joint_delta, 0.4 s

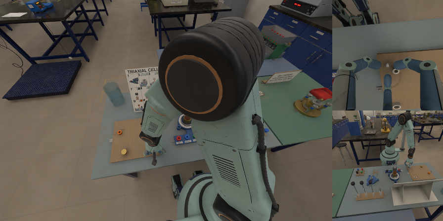R joints -41 24 135 -19 16 4, 232 229 19, 0 1 -100, 57 82 0, 31, tips 0 -24 132, 20 12 132, -20 12 132. Torso joints 272. Base. Camera 44 198 683, 56 -9 -82, -16 -99 0

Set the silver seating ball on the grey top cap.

R502517499481485515501t500500501i500500501m499500501
